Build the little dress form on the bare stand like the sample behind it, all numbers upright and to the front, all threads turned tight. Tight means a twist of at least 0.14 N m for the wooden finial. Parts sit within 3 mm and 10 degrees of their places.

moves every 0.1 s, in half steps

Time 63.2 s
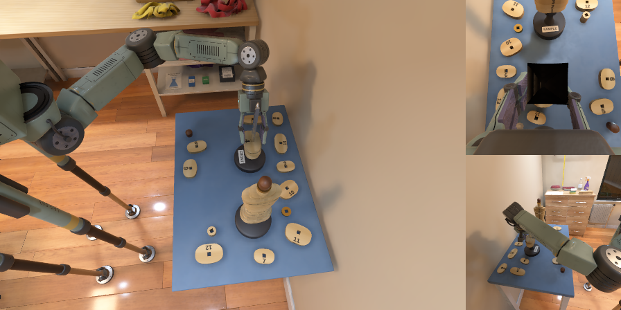C559 R518649355504587451400500491052e433614416

hold
hold
R500502500500500500514
hold
hold
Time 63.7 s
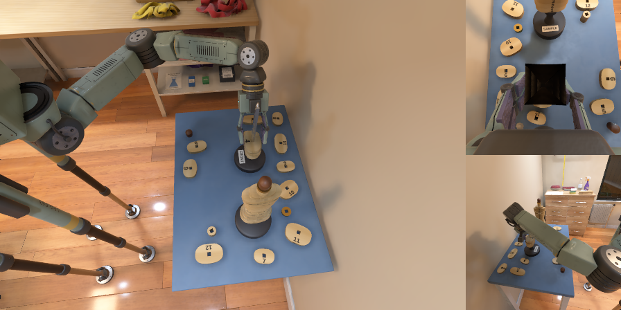C559 R518649355505587451400500491062e433614416

hold
hold
R500498500
R499494511
R498484525
R493472545500508500500
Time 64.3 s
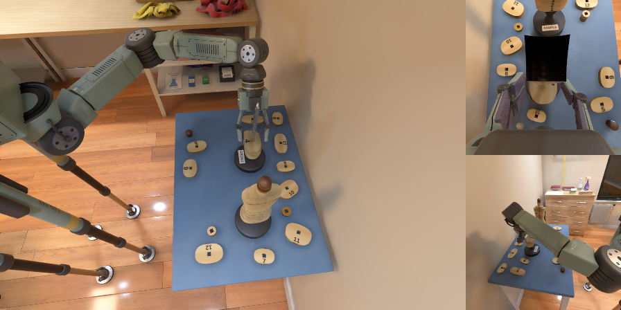C559 R518648357505587451400500491066e432613416

R489462563500520500500
R482454575500534500500
R470450584500548500500
R448464561500558502500e500462492
R423494522502566501500e482456503
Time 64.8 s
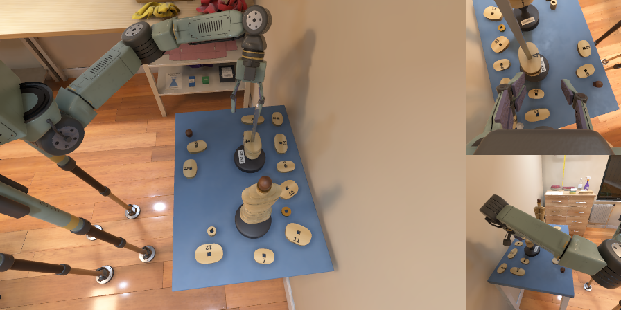C559 R511637375489587452403500524066e432608415

R409522482502570500500e473454507
R410540463500570500500e479476507
R411550461500570502500e486482503
R409554468500570502500e487488505
R407558476500566502500e479484507
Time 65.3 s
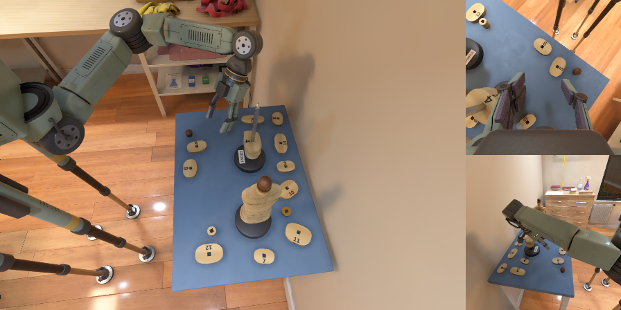C559 R491646369465588467431500572066e426601417

R410564486499560502500e476496512
R422566493499550502500
R444564498500538500500
R467558498500524500500
R483546498500512500500e499514504
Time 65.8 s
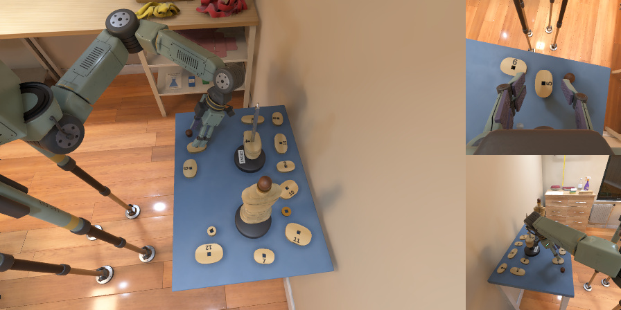C559 R471663366454588486471500596066e422604421

R494528500500504500500e498498500
Re500494498
hold
R500500500
hold
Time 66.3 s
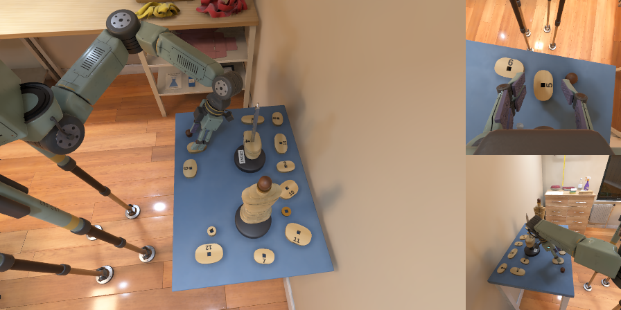C559 R470667366453588487473500596066e422603421

R500510500
R500524500
R500538500
R500540500
R502534500
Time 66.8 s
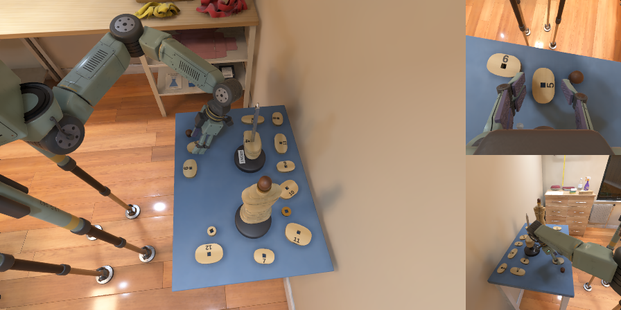C559 R470674366453587487473500596066e422607421

R500524500
R500514500
R500506500
hold
R500500500498500500474
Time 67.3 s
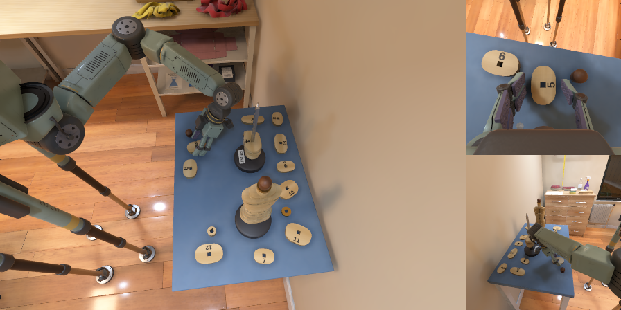C559 R470677366453587487473500596066e423609421

hold
R500500500500500500500
hold
hold
hold
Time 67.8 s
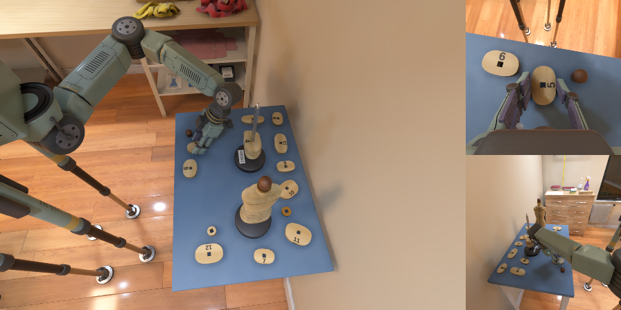C559 R470677366453587487473500596046e423609421

hold
hold
hold
hold
R500480500
R502456500
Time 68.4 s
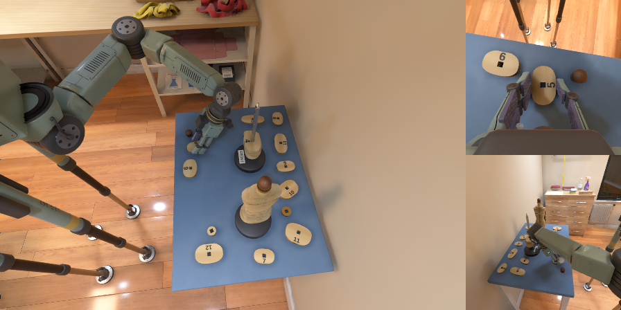C559 R470676366453587487473500596046e423608421

R504430499500492500500
R506412499500480500500
R512392497500466500500
R519380495500456502500
R525378494500450502500
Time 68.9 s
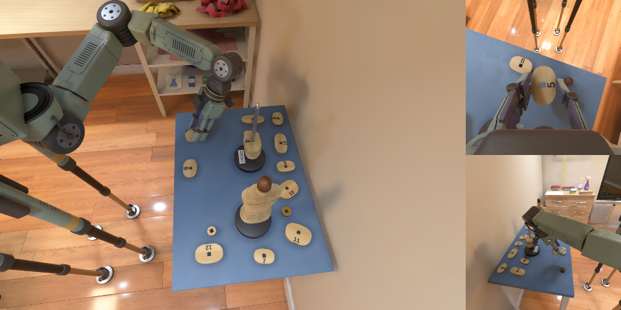C559 R472652366458588477453500588046e418596420

R533378492498444500500
R540384488498440500500e485464491
R546388488500438500500e494478493
R550390487500436500500e502484491
R556390486500436500500e509486487
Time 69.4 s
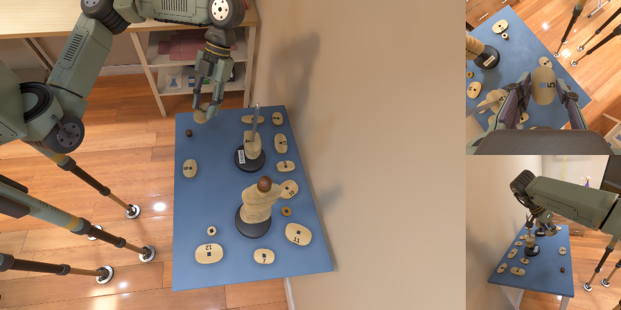C559 R483621363475588459414500551046e415585417

R564394484498438500500e525490483
R574402483498440500500e535486476
R588428481500446500500e552492468
R602450478500452500500e566498458
R597480477500466500500e561498457
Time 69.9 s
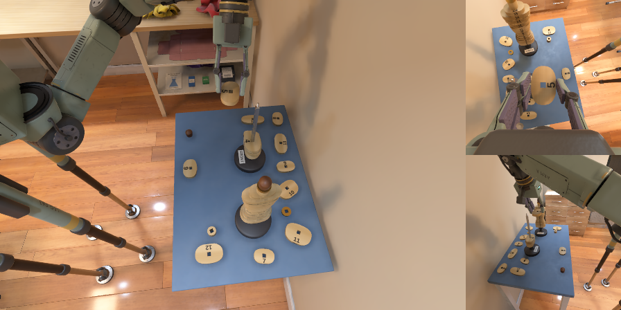C559 R503598358498587451400499504046e426583410

R586496480500474498500e550496462
R562504486
R543506491501494498500
R524506496
hold
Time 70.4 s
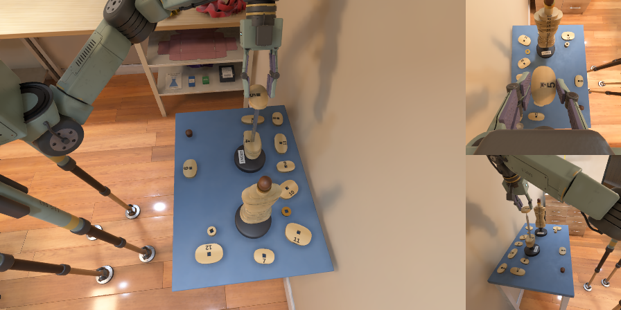C559 R518598355504587452400500492046e435582402

hold
hold
hold
R500512500
R500522500498498500500
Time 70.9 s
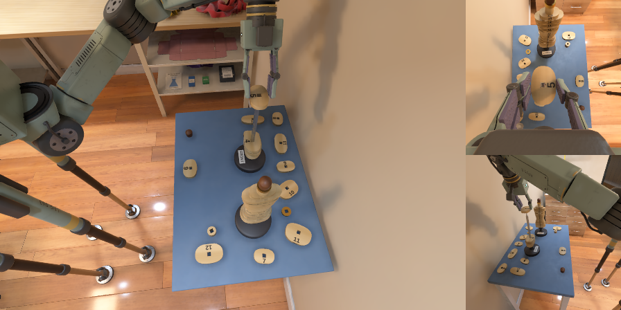C559 R518599355504588452400500492046e435582402

R500526500
R500522500
R502520500
R500520502
R500522500
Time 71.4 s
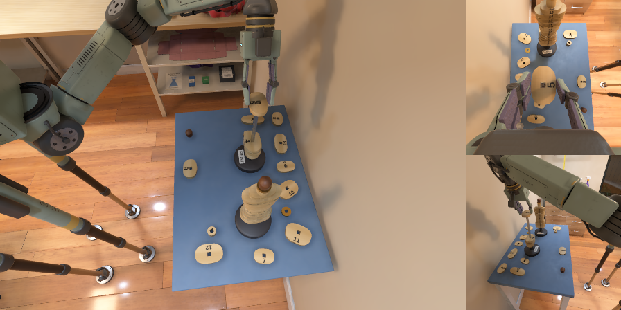C559 R518605355504587451400500491046e434585405

R500522500
R500528500
R500538500
R500552500
R500566500
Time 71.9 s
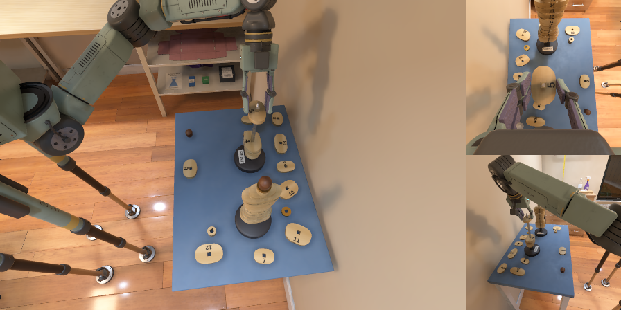C559 R518614355505587451400500491046e433589408

R500582500
R500590500
R498592500
R498586500
R500570500
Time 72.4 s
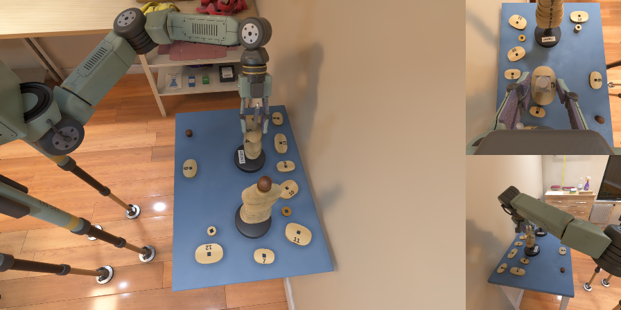C559 R518635355504587451400500491046e431599414

R500556500
R500538500
R500524500
R500512500
hold
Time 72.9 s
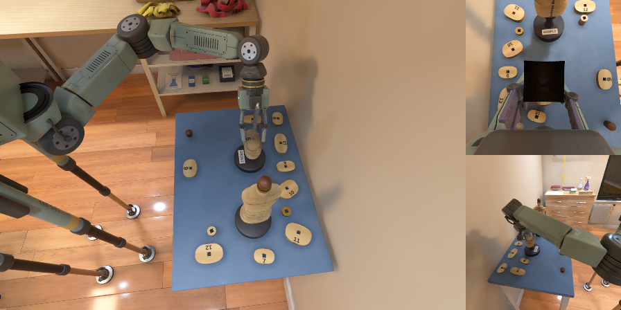C559 R518646355505587451400500491046e431604415

hold
R500502500500500502514
hold
hold
hold
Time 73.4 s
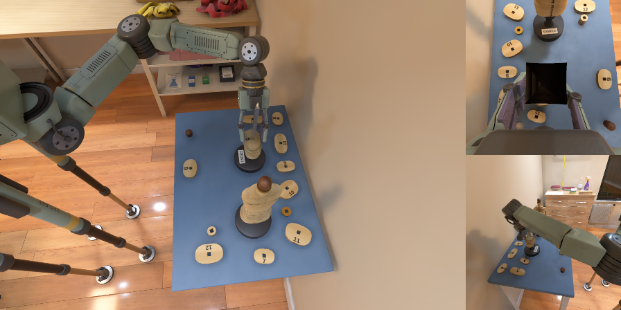C559 R518646355504587451400500491058e431604415

hold
hold
R500494508
R500486523
R502474541
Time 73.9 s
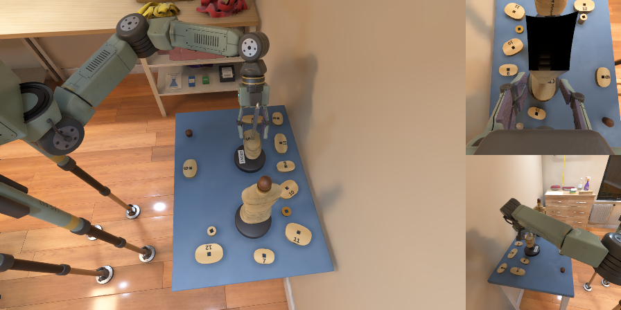C559 R518644358504587451400500491060e431603415

R508462554
R525452556500500500524
R552446551500498500500
R577456526498498500500
R592478489498498499500
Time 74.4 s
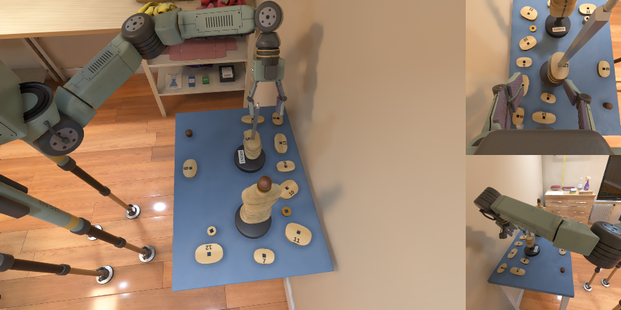C559 R530632369504586450401499490078e438600409

R594506455
R582534435500496500500
R564558428
R549578427498496499500
R535590437
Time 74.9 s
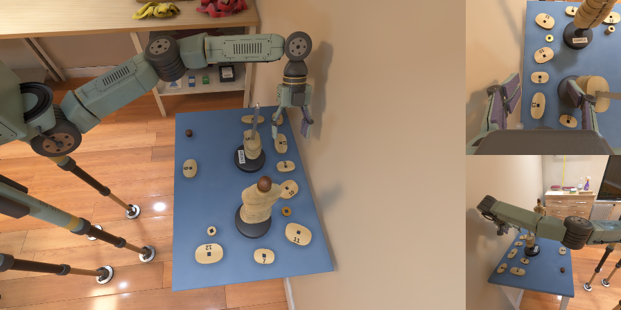C559 R548645352505586449401499488084e455605391

R522594451
R516590465500498498500
R509580477
R503562489
R501544496
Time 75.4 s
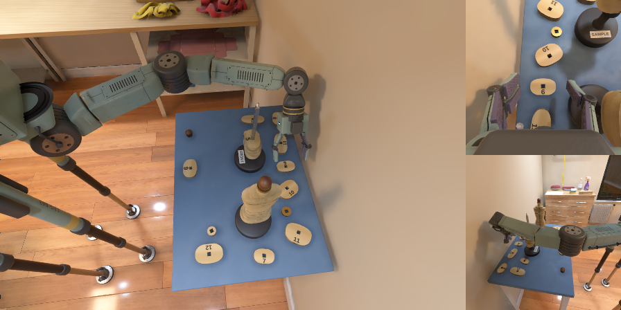C559 R551665345506585448401499487084e457616390

R500528500
hold
R500502500
hold
hold
R500516500
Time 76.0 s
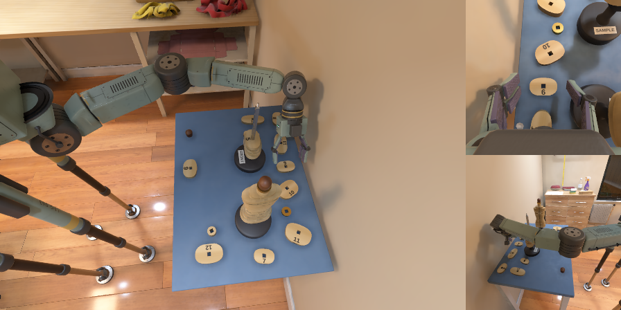C559 R551667345507585448401500487084e457618391

R500532500
R500542500
R500536500
R500528500
R500520500
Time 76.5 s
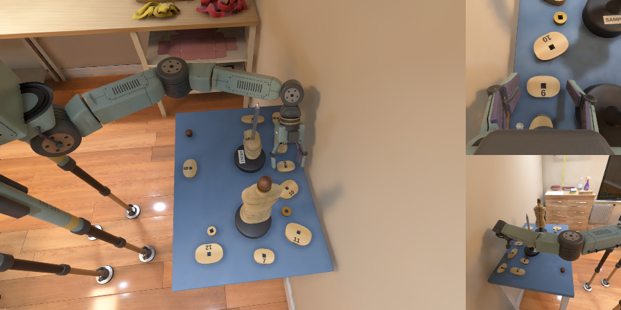C559 R551675345507585448401500487084e457622391

R500510500
hold
hold
R500500500500498500475
hold
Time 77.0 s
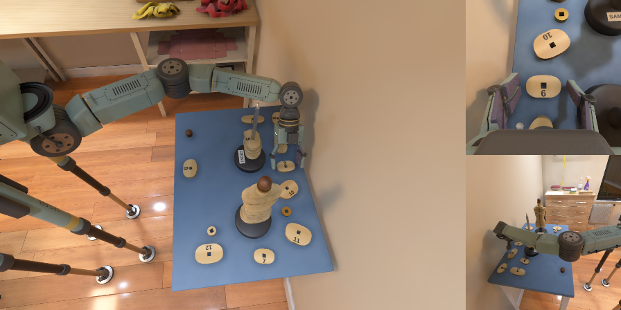C559 R551677345507585448401500486081e457623391

hold
hold
hold
hold
hold
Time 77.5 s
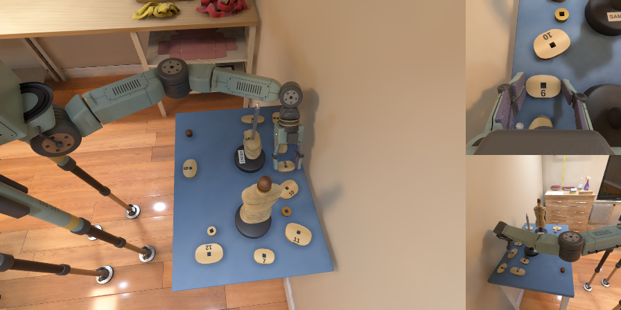C559 R551677345507585448401500486065e457623391

hold
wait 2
R500478500
R500458500500504498500
R500440500503518487500
R500440500508534475500
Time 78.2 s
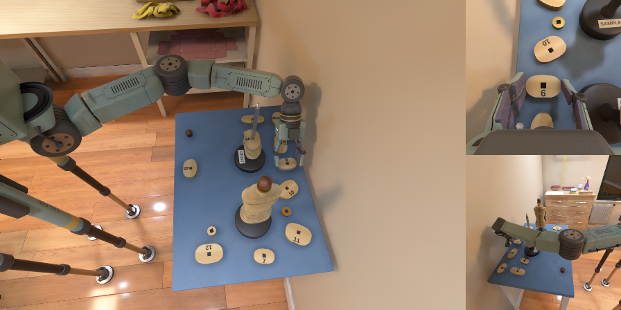C559 R551672346507585448401501488064e457619391

R499434502514550465500
R498434500516560459500
R499436502518566456500
R499442502518568458500
R498446500520570458500
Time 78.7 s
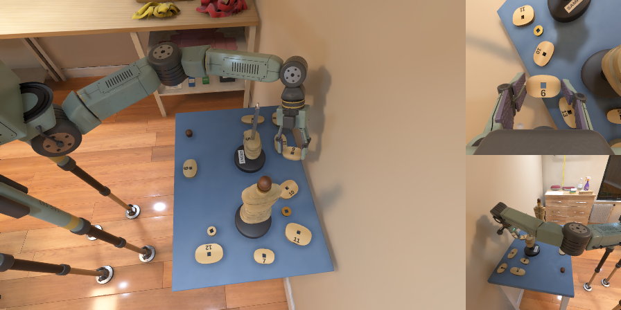C559 R550653346514589456418535545064e455610393

R496448499522570459500
R496448501525570461500
R497452503525570461500
R499454502523570463500
R497456503526570466500
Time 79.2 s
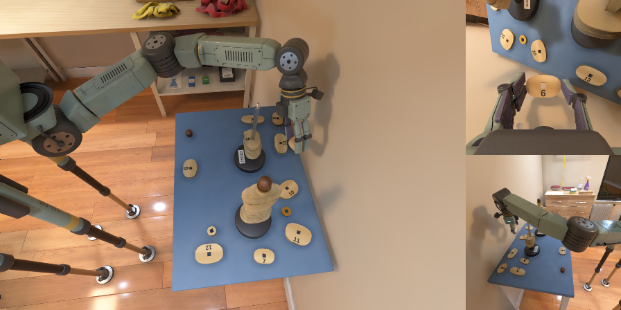C559 R549640346521591464477540589064e452604394

R496456501528572466500
R494456500531572467500
R495456503531574469500
R494454501531574469500
R494458501532572471500
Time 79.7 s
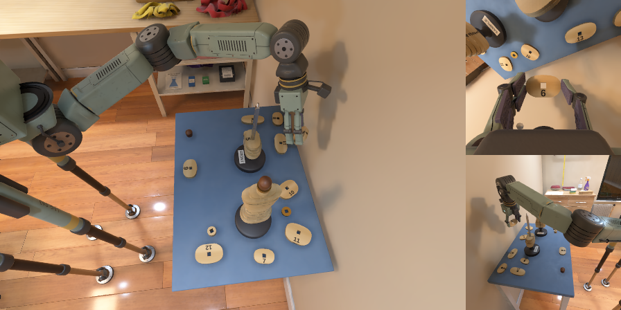C559 R548629347528592474546511588064e451598394

R494456501534572473500
R493458504535572476500
R493458504535572476500
R492458502536572478500
R490456502538572480500
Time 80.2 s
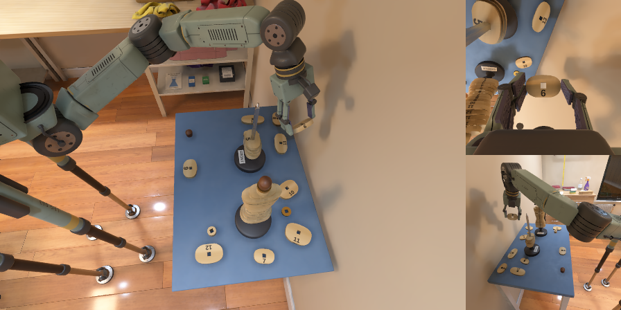C559 R546617347535592483588473538064e448592394

R490458501541570481500
R488456503541572481500
R485456504541574483500
R479456505544572485500e486488508
R473460507544570487500e492502510
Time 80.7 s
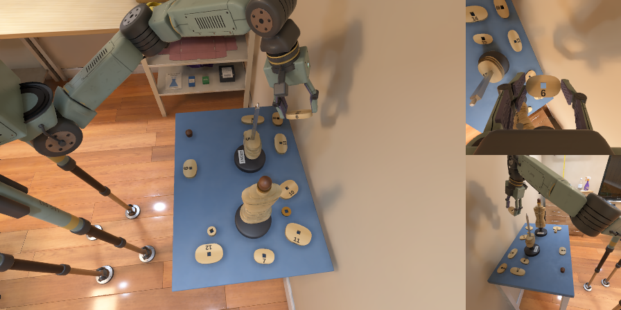C559 R542606348542590492584458466064e445587395

R467464507545570489500e486502516
R457472509547570490500e475492523
R449478511547568492500
R443486511546566492500
R441492511544562495500
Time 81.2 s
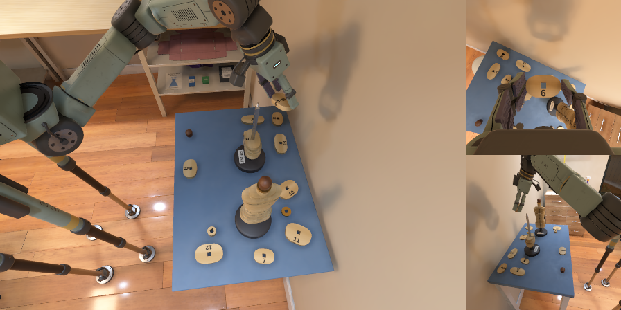C559 R530599351550587501540479411064e438585402

R445498510537550499500
R451500509529540499500
R457504509518524499500
R465504507508510500500
R480502503
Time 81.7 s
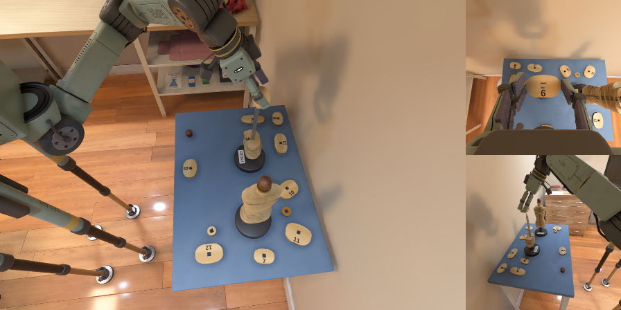C559 R518599353553585506511500401064e429585409

hold
R500500500
hold
R500502500500502500500
R500512500
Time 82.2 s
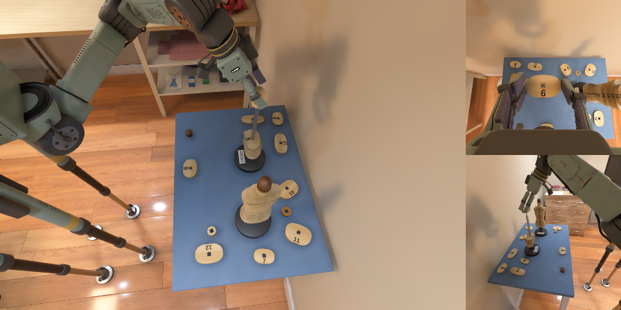C559 R517599353552585505510500401064e428585409

R500520500500502502500
R500524500
R500522500
R500520500
R500520500
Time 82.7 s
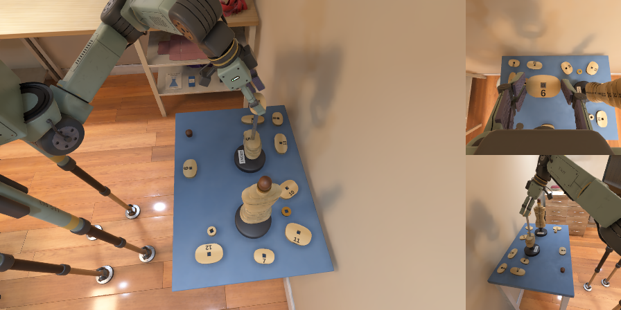C559 R517605353552585505510500400064e428587410

R500520500
R500520502
R500524502
R500534500
R500548500e501528512
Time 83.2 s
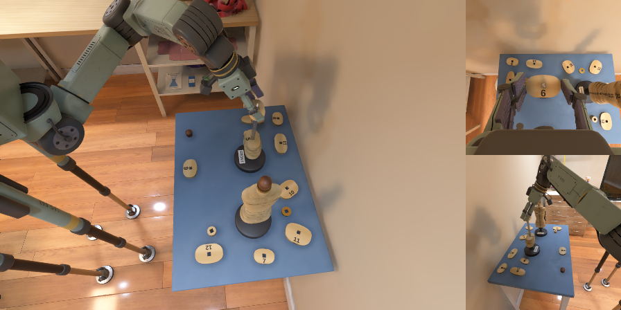C559 R517612353552585505510500400064e428590412

R500560500e502534514
R500574500e498540517
R500586500
R500588500
R500578500
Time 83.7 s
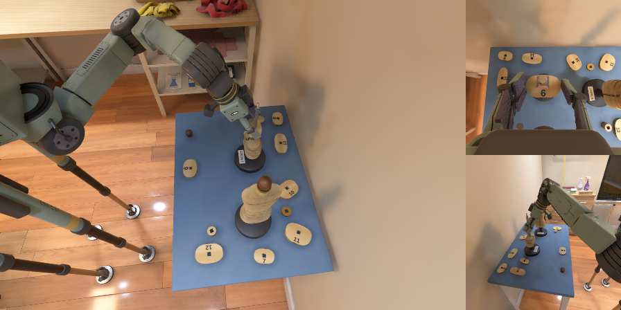C559 R517633353552585505510500400064e428600416

R498564500
R498554499
R500538500
R500524500
R500510500
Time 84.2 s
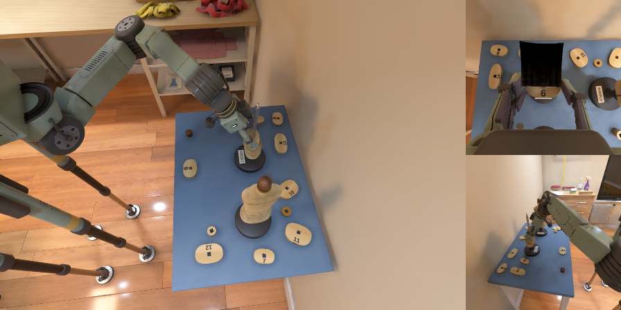C559 R517643353552585505510500400064e427606418

hold
R500502500
hold
R500502500500500500514
hold
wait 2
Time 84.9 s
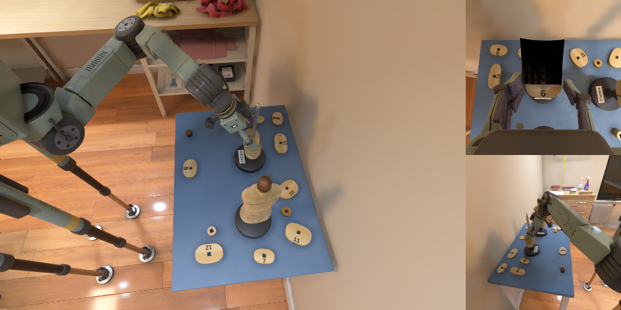C559 R517644353552585505510500400077e427606418

hold
hold
R498498499
R483490496
R465480492
R448472482500496502500e487486505
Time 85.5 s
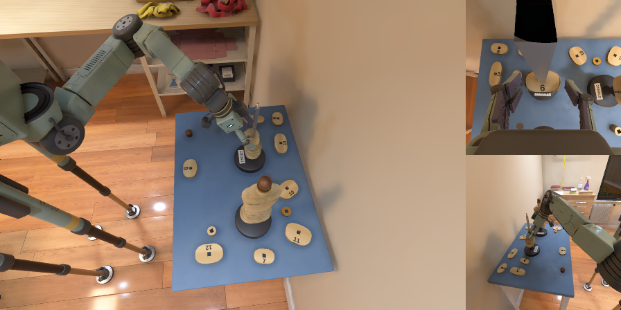C559 R514641353552585505510500400079e426605419

R434468468499492502500
R422464446497484505500
R416464431496476507500
R420468413494468510500
R427476403495462512500
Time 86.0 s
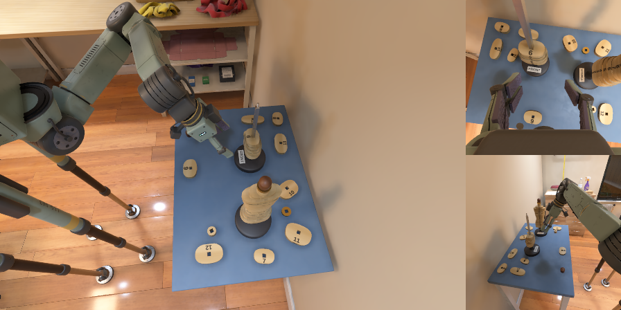C559 R494633338547588511526498404079e429594413

R437482392496458509500
R450486387498456509500
R467494380498454509500e586454370
R485502378498454507500e592486361
R511512382499452504500e583500357
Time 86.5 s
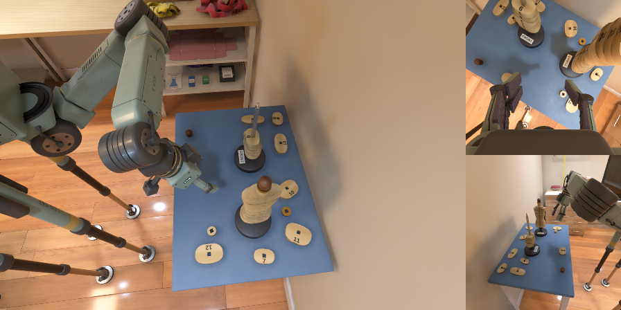C559 R483630309533591525562499422079e449580382

R534520390503452503500
R555526399504452501500
R570534412504454499500
R584542425505456497500
R592550433505456497500e525542374
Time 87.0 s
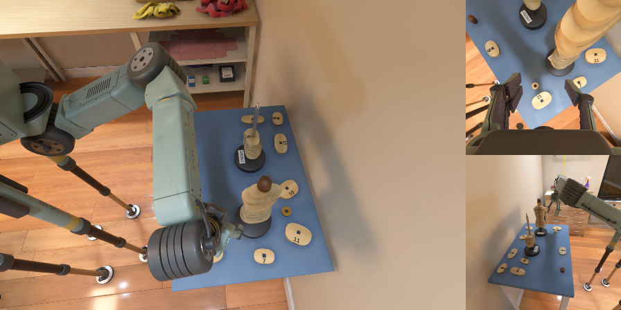C559 R495637285518590539588503452079e462584345

R595556443507460494500
R595562451506464492500
R587572461507470494500
R579578469507474494500
R559576481506482492500
